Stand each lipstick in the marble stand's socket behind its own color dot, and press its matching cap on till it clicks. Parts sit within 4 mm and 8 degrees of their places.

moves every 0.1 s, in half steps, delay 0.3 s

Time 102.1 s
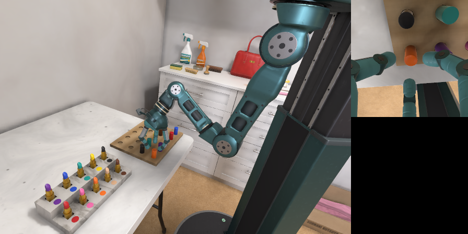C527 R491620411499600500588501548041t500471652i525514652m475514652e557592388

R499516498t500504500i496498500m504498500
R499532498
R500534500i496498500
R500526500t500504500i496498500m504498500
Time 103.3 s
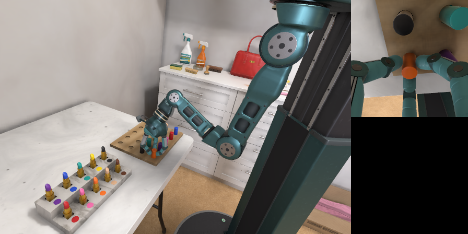C527 R491627412500600500588500548020t500481652i516509652m484509652e559592387

R499482498t500513493i480489488m519489488
R493462493t500522487i471483478m529483478
R476448473t500524485i470483476m530483476
R457446449t500523486i470483477m529483477
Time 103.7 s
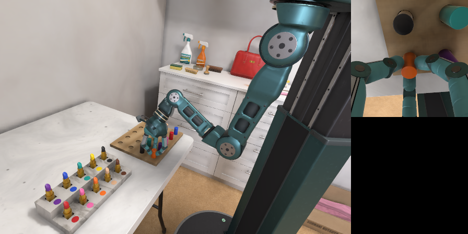C527 R491627411500600500588500548016t500483652i514508652m486508652e559592387

R442454431
R434464419
R430472415
R430474415
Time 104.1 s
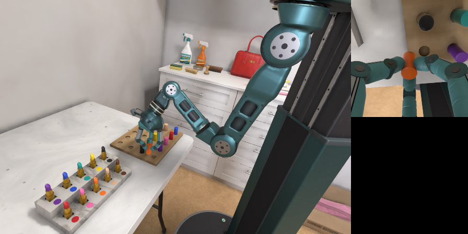C527 R486617406500600500588500548014t500484651i513507651m487507651e554591388

R429476416
R429476416
R429478416
R431480416
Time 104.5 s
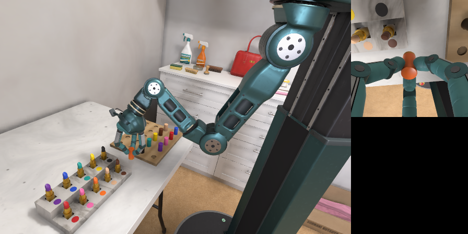C527 R470610386500600500588500548014t500484651i513507651m487507651e542588386

R439490428
R450500440
R469512463
R486518483
